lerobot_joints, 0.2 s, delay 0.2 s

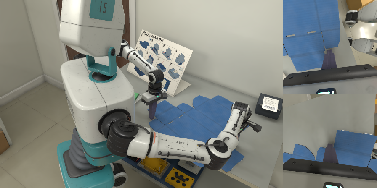R joints 75 29 -80 65 72 -75 112, 631 -208 14, 21 4 -98, -95 -24 -21, 0. L joints 79 41 -95 118 81 -83 2, 355 137 13, -7 -1 -100, -97 -24 7, 0. Torso joints 314. Base. Camera -132 -753 951, 34 72 -61, 91 -42 1
{"right_j1.pos": 74.8, "right_j2.pos": 29.0, "right_j3.pos": -80.1, "right_j4.pos": 64.5, "right_j5.pos": 72.3, "right_j6.pos": -75.3, "right_j7.pos": 111.6, "right_grip.pos": 0, "left_j1.pos": 79.4, "left_j2.pos": 40.5, "left_j3.pos": -95.4, "left_j4.pos": 117.7, "left_j5.pos": 81.0, "left_j6.pos": -83.1, "left_j7.pos": 1.7, "left_grip.pos": 0, "t1.pos": 314.4, "forward.pos": 0.0, "left.pos": 0.0, "turn_left.pos": 0.0}

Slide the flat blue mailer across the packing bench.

{"right_j1.pos": 74.0, "right_j2.pos": 37.9, "right_j3.pos": -82.1, "right_j4.pos": 80.5, "right_j5.pos": 70.7, "right_j6.pos": -76.2, "right_j7.pos": 125.4, "right_grip.pos": 0, "left_j1.pos": 79.5, "left_j2.pos": 41.9, "left_j3.pos": -95.8, "left_j4.pos": 118.1, "left_j5.pos": 80.2, "left_j6.pos": -82.7, "left_j7.pos": -4.8, "left_grip.pos": 0, "t1.pos": 313.3, "forward.pos": 0.2, "left.pos": -0.1, "turn_left.pos": 0.0}
